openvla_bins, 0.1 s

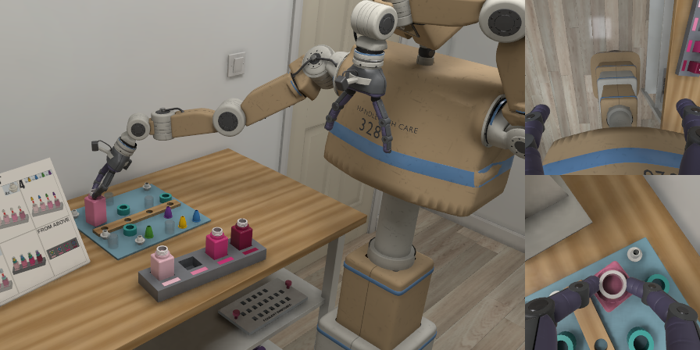R -488 46 1789, -58 78 22, -27 -44 86, 23, tips 0 -20 146, 0 20 146. L 196 -83 1264, -7 90 44, -72 -35 61, 126, tips 0 75 146, 0 -74 147. Base. Camera 973, 7 -90 -44

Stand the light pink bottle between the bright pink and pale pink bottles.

132 123 122 128 128 128 16 128 128 128 128 128 128 128 128 128 128 128 128 255 128 128 128 128 128 128 128 128 128
